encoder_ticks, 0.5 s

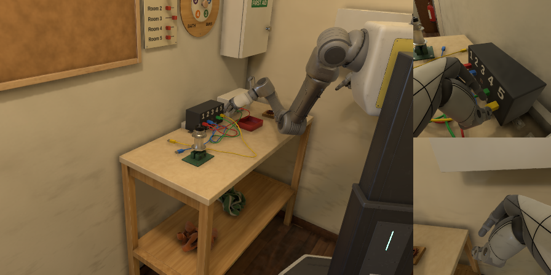R joints 28 8 -54 124 -16 -102 107, 545 41 1082, 37 53 -77, 82 -57 0, 10, tips 15 32 134, 17 70 135, 6 47 81, -11 43 72. L joints 20 9 14 76 -47 -94 137, 561 579 905, 41 47 -78, 76 -65 0, 6, tips 16 -35 133, 18 -66 134, 7 -48 68, -11 -46 60. Torso joints 850. Base. Camera -1052 564 1511, 90 7 -43, 10 -99 5
2370,2141,1437,3460,1861,883,3262,10,15,32,134,17,70,135,6,47,81,-11,43,72,2275,2156,2211,2917,1517,978,3605,6,16,-35,133,18,-66,134,7,-48,68,-11,-46,60,850,0,0,2048

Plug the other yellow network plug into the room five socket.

2370,2141,1437,3458,1861,884,3263,11,16,32,134,16,70,135,6,47,81,-11,43,71,2201,2163,2154,3164,1605,971,3337,9,16,-33,134,17,-69,135,7,-45,77,-11,-44,70,851,0,0,2048
